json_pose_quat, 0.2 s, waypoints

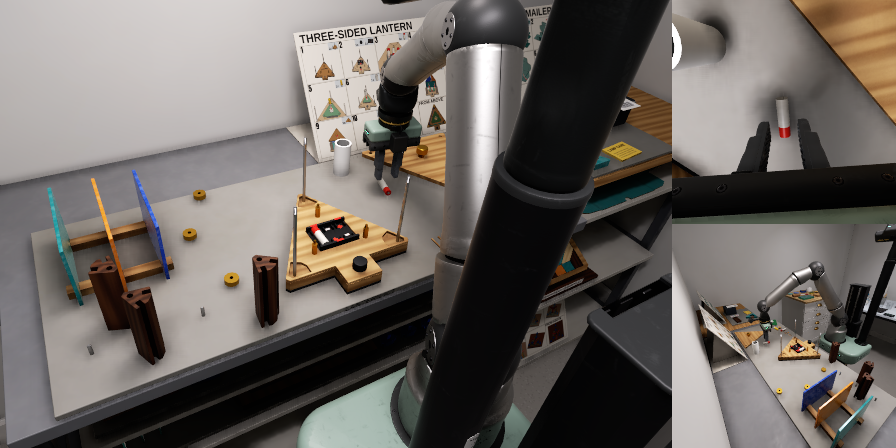R 532 -205 58, 1 -1 -100, -18 -98 1, 28. Base. Camera -210 366 660, 66 -40 -63, -48 -88 6
{"arm": {"position": [0.532, -0.205, 0.058], "rotation": [0.003, 0.996, -0.093, 0.004], "gripper": 0.028}, "base": [0.000, 0.000, 0.000]}

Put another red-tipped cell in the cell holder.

{"arm": {"position": [0.532, -0.205, 0.026]}}
